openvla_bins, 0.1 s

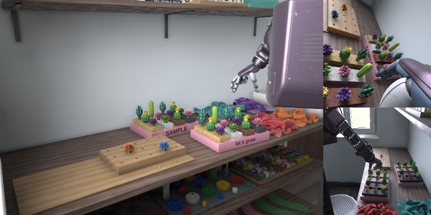R 366 -77 1167, 2 96 26, -98 -3 19, 81, tips 13 -10 103, 20 85 106, 5 89 105, -8 33 55, -18 33 50. Base. Camera 1227, -2 -97 -26

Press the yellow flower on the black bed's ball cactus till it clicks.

128 128 117 128 128 128 255 128 128 128 128 128 128 128 128 128 128 128 128 128 128 128 128 128 128
